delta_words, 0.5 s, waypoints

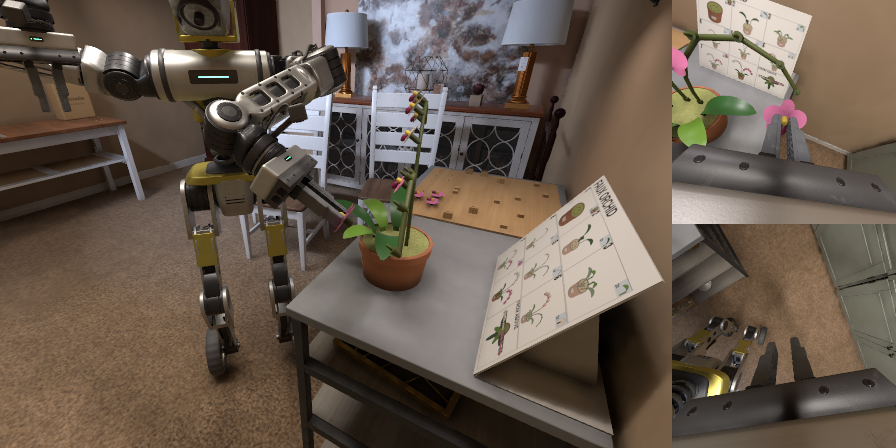R -532 78 631, 4 99 -14, -70 -7 -71, 19. L 1 210 435, 79 58 -22, -29 3 -96, 10. Base. Camera 1244, 0 46 89, 100 0 0

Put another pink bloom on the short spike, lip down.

R right 0 tipaway 0 L right 12 down 4 near 25 cw 1 close 10 B500500500
